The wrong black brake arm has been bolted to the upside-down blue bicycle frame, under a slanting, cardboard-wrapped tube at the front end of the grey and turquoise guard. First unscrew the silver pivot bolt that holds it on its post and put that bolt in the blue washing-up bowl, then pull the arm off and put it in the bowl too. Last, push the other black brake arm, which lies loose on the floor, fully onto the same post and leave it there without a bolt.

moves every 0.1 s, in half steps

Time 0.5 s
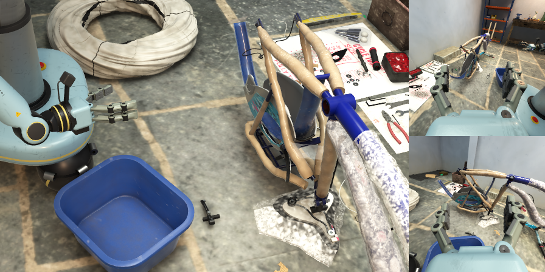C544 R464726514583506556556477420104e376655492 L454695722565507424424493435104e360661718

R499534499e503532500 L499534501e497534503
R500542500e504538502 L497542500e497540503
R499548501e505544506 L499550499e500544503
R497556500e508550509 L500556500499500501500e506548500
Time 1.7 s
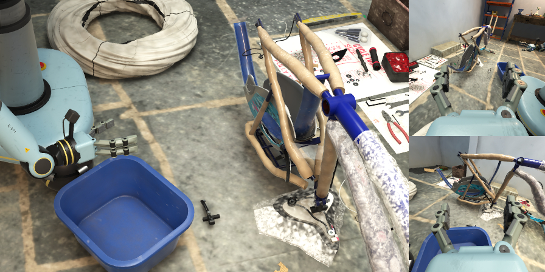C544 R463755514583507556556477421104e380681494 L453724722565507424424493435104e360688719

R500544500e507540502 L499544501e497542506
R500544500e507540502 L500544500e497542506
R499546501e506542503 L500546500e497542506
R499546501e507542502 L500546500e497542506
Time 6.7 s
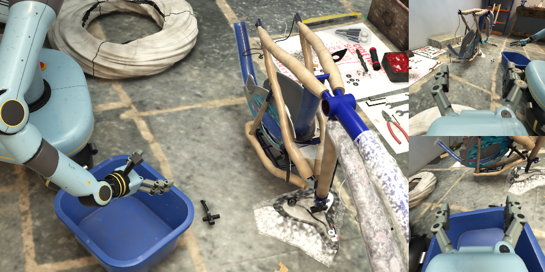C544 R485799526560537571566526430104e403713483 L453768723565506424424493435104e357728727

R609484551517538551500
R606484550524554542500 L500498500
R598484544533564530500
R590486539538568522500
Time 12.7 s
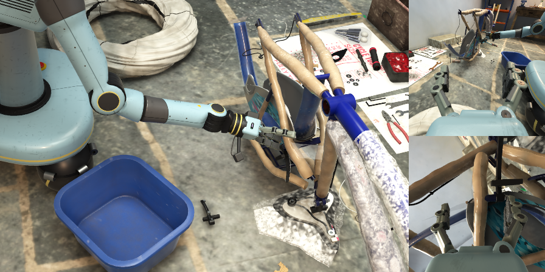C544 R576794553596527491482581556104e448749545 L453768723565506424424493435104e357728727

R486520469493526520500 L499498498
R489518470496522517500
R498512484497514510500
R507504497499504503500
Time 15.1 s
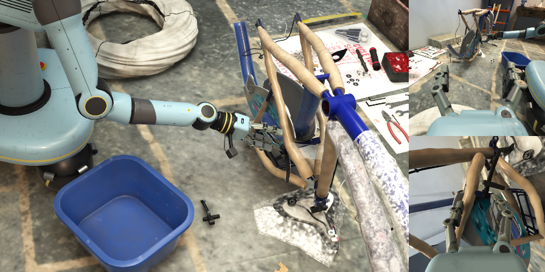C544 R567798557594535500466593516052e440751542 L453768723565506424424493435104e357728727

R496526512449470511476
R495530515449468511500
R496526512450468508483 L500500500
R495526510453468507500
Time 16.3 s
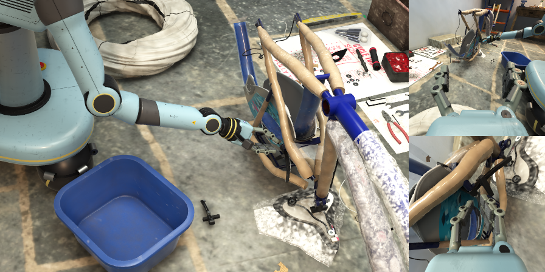C544 R568808561589546509463581454015e445750544 L454768723565506424424493435104e357728727

R515508501
R511508500
R511506500
R511506500
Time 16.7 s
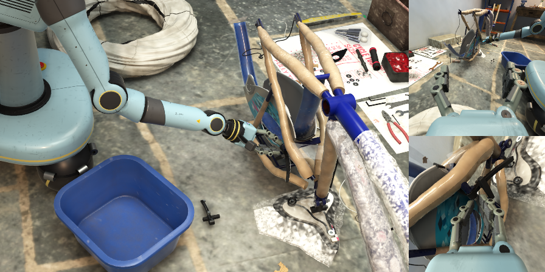C544 R571810561589545508463581454013e449749546 L454768723565506424424493435104e357728727

R509504501
R508504499
R506504500
R509502501
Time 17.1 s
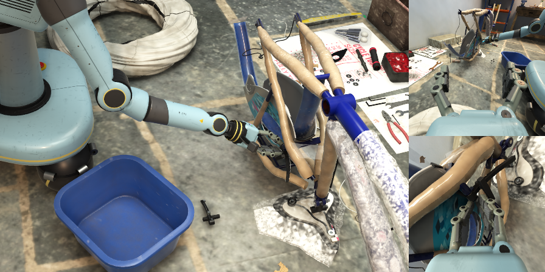C544 R573810562589545508463581454013e452748547 L454768723565506424424493435104e357728727

R507498502
R503496503
R501496502
hold
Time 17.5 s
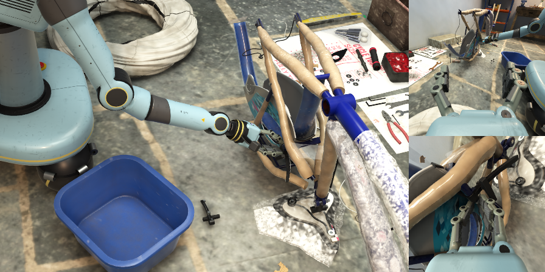C544 R574810562589545508463581454013e453748548 L454768723565506424424493435104e357728727

hold
R500498500
hold
R500498500502500499503
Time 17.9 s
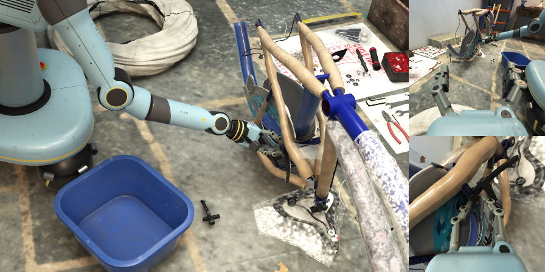C544 R574810562589545508463581454013e453748548 L454768723565506424424493435104e357728727

hold
R500498500500500500500
hold
hold
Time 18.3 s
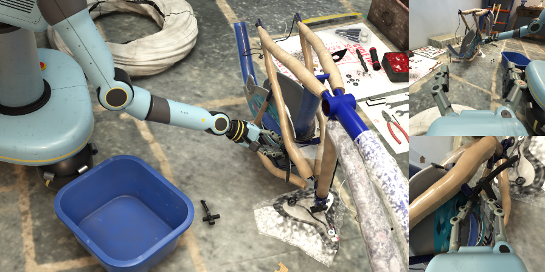C544 R574810562589545508463581455016e453748548 L454768723565506424424493435104e357728727

hold
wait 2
R501496502
hold
hold
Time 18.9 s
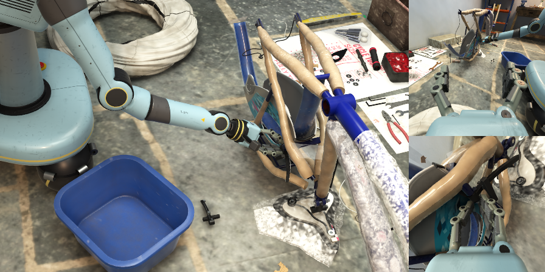C544 R574810562589545508463581455015e452748548 L454768723565506424424493435104e357728727

hold
R501498497
R500498496
hold
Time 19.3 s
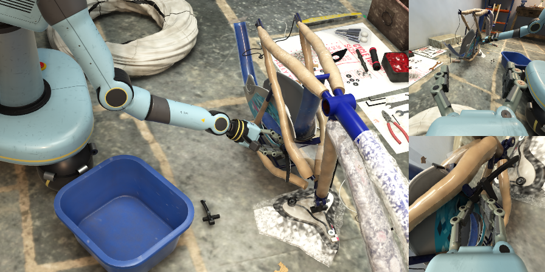C544 R574810562589545508463581455016e452748548 L454768723565506424424493435104e357728727

hold
R501498497
hold
hold
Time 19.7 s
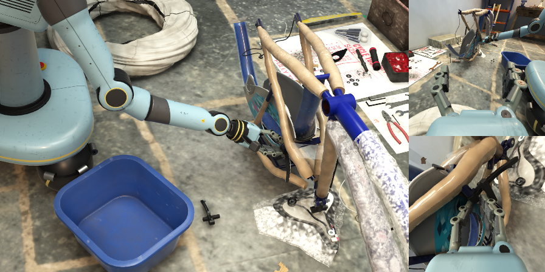C544 R574810562589545508463581455016e452748547 L454768723565506424424493435104e357728727

hold
R502500499
R501500497
hold
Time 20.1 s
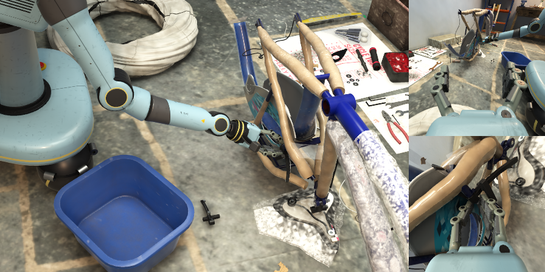C544 R574810561589545508463581455016e453748547 L454768723565506424424493435104e357728727

hold
hold
R500500500503502501500
R500502500507502502500
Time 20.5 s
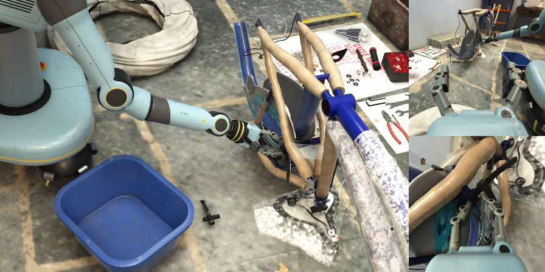C544 R574810561589545508462582456016e453748547 L454768723565506424424493435104e357728727

R502500499511504500500
R502500499511506500500
R502498499509506501500
hold
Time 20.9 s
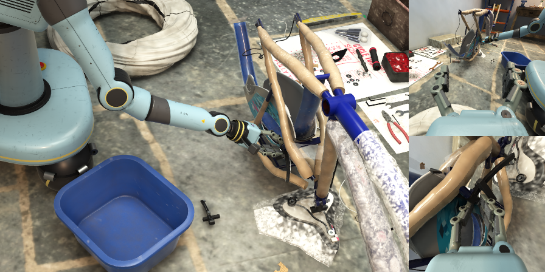C544 R574810561589545508461584463015e453748547 L454768723565506424424493435104e357728727

hold
R502500499500500500494
hold
R501500497500500500494
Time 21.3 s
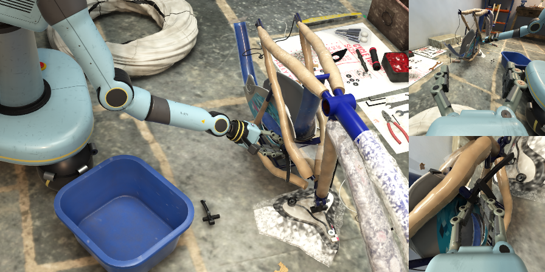C544 R574810561589545508461584463014e453748547 L454768723565506424424493435104e357728727

hold
hold
R502498499500500500496
hold
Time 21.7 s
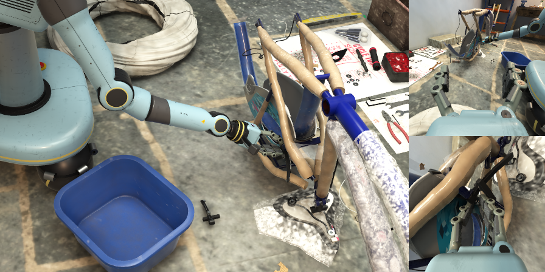C544 R574810561589545508461584463013e453748547 L454768723565506424424493435104e357728727

hold
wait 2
R501502502
R500508506
R499512509
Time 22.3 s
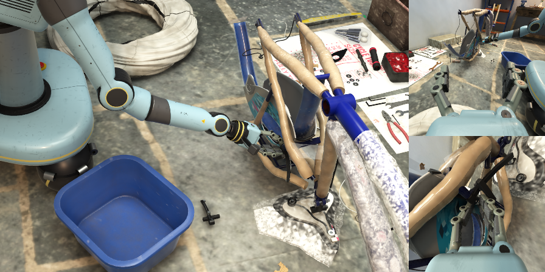C544 R574810561589545508461584463013e453748548 L454768723565506424424493435104e357728727

R497514510
R489504504
R479494501
R472486500
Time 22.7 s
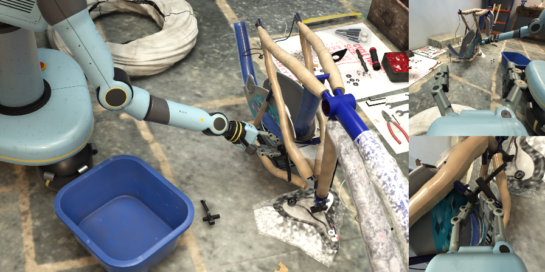C544 R572812563589545508461584463011e451748548 L454768723565506424424493435104e357728727

R474486499
R485488499
hold
hold
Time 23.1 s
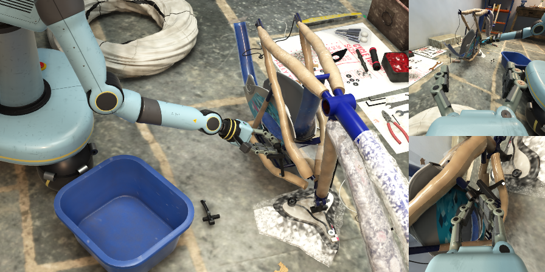C544 R568810563589545508461584463011e446750546 L454768723565506424424493435104e357728727

hold
hold
hold
hold
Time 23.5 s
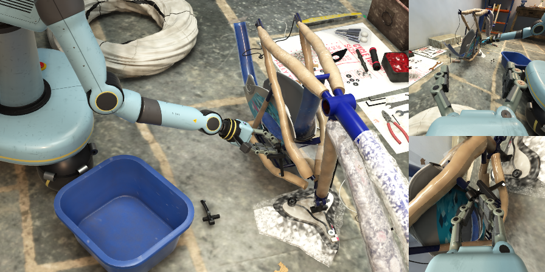C544 R568810563589545508461584463011e446750546 L454768723565506424424493435104e357728727

hold
hold
R496498500
hold
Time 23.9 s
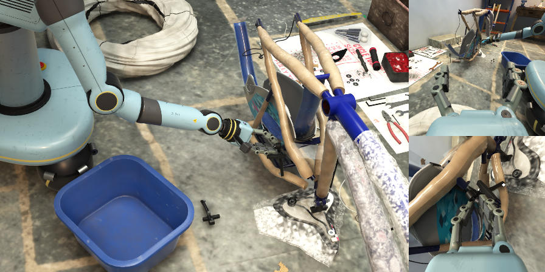C544 R568810563589545508461584463011e446750546 L454768723565506424424493435104e357728727

R492498501
R492498501
hold
hold
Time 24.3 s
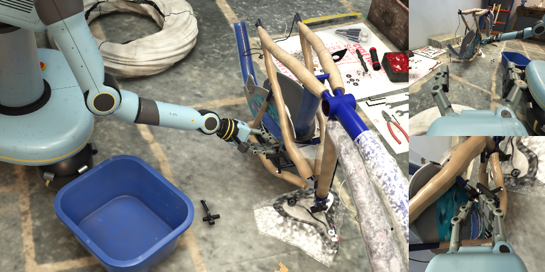C544 R567810563589545508461584463011e444751546 L454768723565506424424493435104e357728727

hold
hold
hold
hold
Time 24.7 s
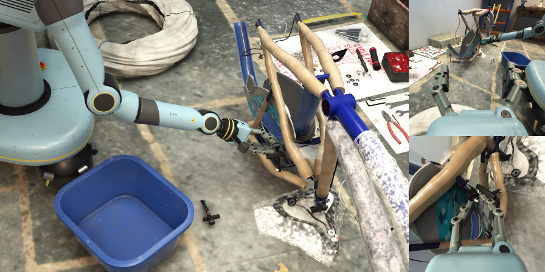C544 R567810563589545508461584463011e444751546 L454768723565506424424493435104e357728727

hold
hold
hold
hold
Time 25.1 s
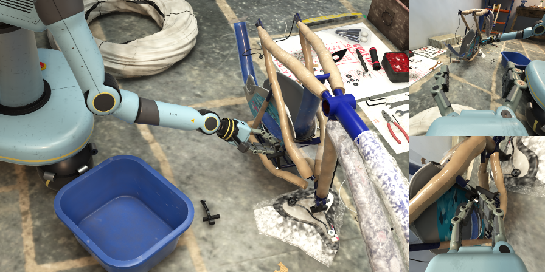C544 R567810563589545508461584463011e444751546 L454768723565506424424493435104e357728727

hold
hold
R496498500
R493496498
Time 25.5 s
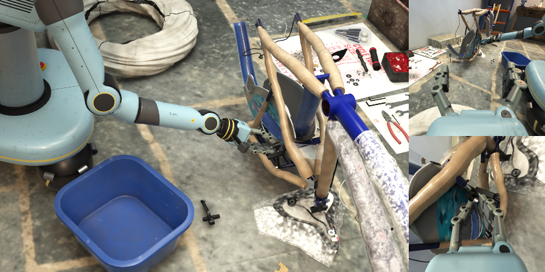C544 R566810563589545508461584463011e444751546 L454768723565506424424493435104e357728727

R491496499
R491496499
R489496498
hold
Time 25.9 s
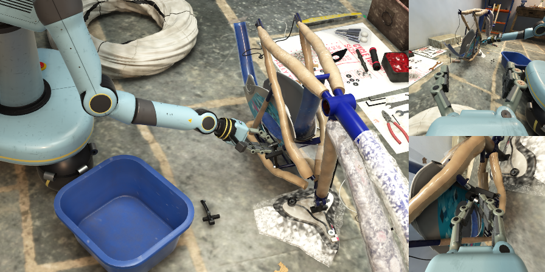C544 R565809563589545508461584463010e442751545 L454768723565506424424493435104e357728727

hold
R500496500
hold
hold
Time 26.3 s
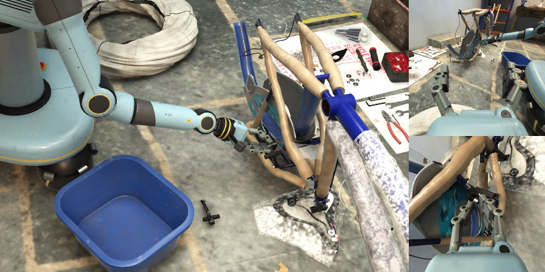C544 R564809562589545508461584463010e441751544 L454768723565506424424493435104e357728727

hold
R494500500
R489498500499502498500
R478498500500504496500
R468498499500506494500
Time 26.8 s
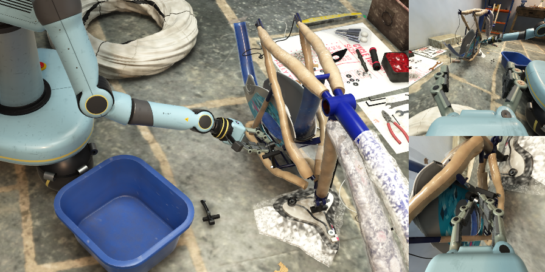C544 R562809562590544507461585463010e439752544 L454768723565506424424493435104e357728727

R456500502502508493500
R448502503501508491500
R440506506499508492500
R437510509500508494500
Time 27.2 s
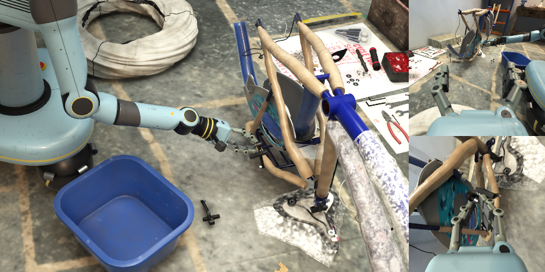C544 R551810563592540502464586465010e428754545 L454768723565506424424493435104e357728727

R437516515500508496500
R438522517501508497500
R439528521499508498500
R442532522499508498500
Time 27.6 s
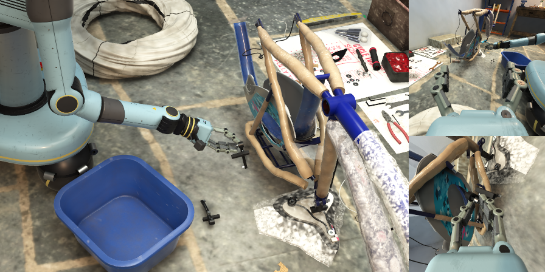C544 R540814566592538498463587467010e418755549 L454768723565506424424493435104e357728727

R447538524
R450540527501500502500
R454544530501494504500
R456544531500490504500
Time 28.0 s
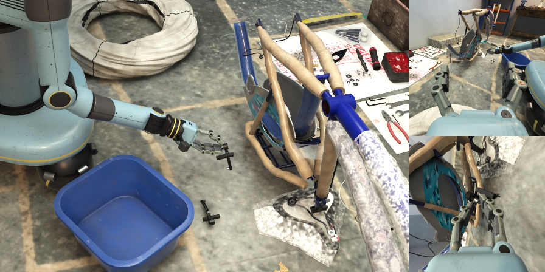C544 R528823572592539496462587468010e413755554 L454768723565506424424493435104e357728727

R458548531500488506500
R461548532500488506500
R465548531500490506500
R468542529500490504500
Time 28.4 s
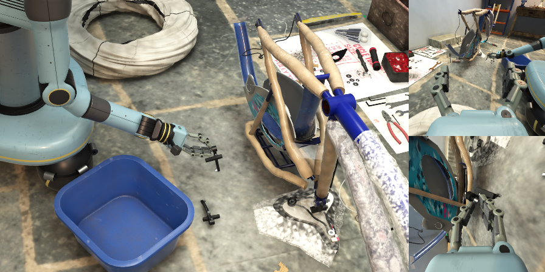C544 R521832577591542503461585465010e413755557 L454768723565507424424493435104e357728727

R476536522500492504500
R481528518500494504500
R488518513501496502500
R492510507501496502500
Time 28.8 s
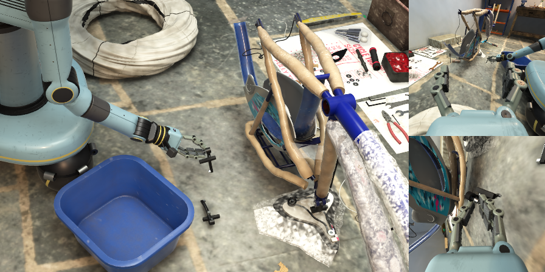C544 R516839582589545507461584463010e414755559 L454768723565507424424493435104e357728727

R497504503
hold
hold
R500500500
hold
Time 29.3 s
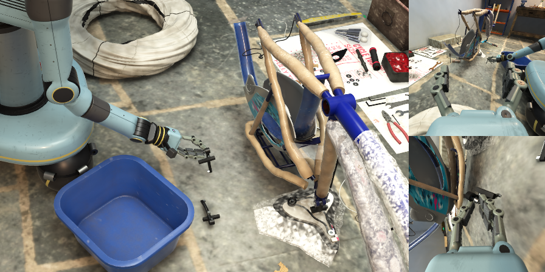C544 R515840583589545508461584463010e415755559 L454768723565506424424493435104e357728727

hold
R501502497501500502500
R502508493500498504500
R505516490498498507500
